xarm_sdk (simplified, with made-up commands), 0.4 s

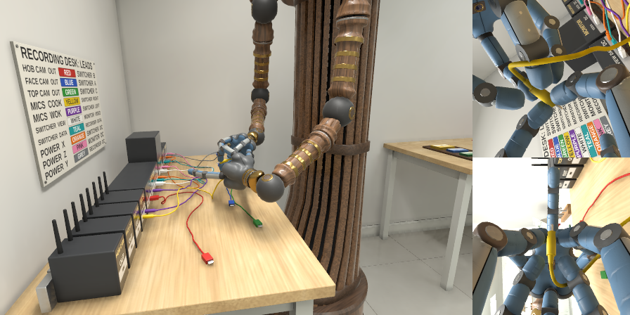R 473 22 170, 86 50 -13, -43 56 -70, 30, tips 0 -25 179, 25 0 179, 0 25 179, -25 0 179. L 504 23 166, 1 -100 7, -14 -7 -99, 5, tips 0 13 162, 129 0 171, -1 -12 161, -115 0 177. Base. Camera 990 892 436, -52 -81 -25, -84 55 -3
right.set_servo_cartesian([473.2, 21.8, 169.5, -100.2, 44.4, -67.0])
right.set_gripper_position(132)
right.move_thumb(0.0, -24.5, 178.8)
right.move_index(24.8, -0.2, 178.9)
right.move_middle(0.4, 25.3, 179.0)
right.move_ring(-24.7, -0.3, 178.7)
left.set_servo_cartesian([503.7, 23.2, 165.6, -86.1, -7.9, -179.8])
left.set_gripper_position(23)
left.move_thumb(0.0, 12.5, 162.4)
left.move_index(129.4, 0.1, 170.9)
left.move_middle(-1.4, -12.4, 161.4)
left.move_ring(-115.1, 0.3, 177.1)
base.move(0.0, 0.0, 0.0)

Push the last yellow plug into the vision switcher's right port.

right.set_servo_cartesian([479.2, 24.8, 168.2, -100.4, 44.3, -67.2])
right.set_gripper_position(129)
right.move_thumb(0.0, -24.6, 178.9)
right.move_index(25.1, -0.2, 179.0)
right.move_middle(0.4, 24.3, 179.0)
right.move_ring(-24.6, -0.3, 178.7)
left.set_servo_cartesian([503.7, 23.2, 165.5, -86.1, -8.0, -179.8])
left.set_gripper_position(0)
left.move_thumb(0.0, 7.3, 158.4)
left.move_index(129.2, 0.1, 171.1)
left.move_middle(-0.4, -4.4, 156.4)
left.move_ring(-115.2, 0.3, 177.1)
